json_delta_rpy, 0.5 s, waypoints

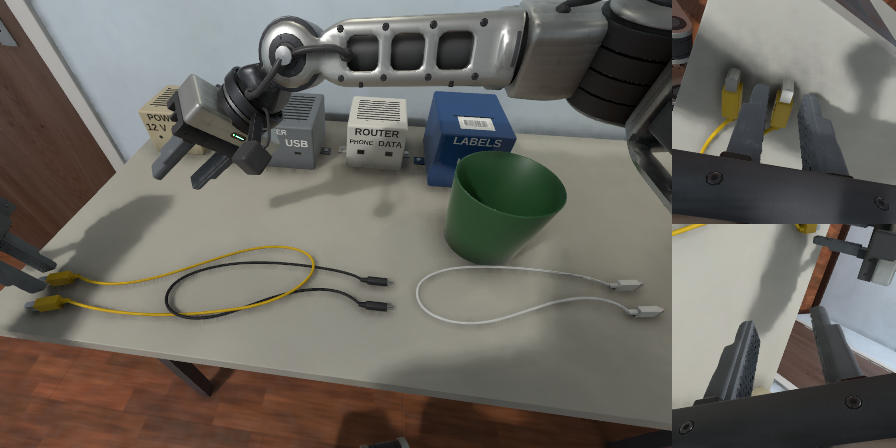R 459 132 941, 5 76 -64, -36 61 70, 40. L 418 357 826, 1 -25 -97, 100 4 0, 24. Base. Head -9 47. Camera 118 -12 1188, 67 -11 -74, -16 -99 0

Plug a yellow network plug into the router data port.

{"right": {"position": {"x": 0.0, "y": 0.0, "z": 0.3}}, "left": {"position": {"x": -0.3, "y": -2.0, "z": -12.0}, "rotation": {"roll": -0.1, "pitch": 0.1, "yaw": 0.1}}, "base": {"forward": -0.7, "left": 0.0, "turn_left": 0.0}, "head": {"pan": 0.0, "tilt": -0.1}}
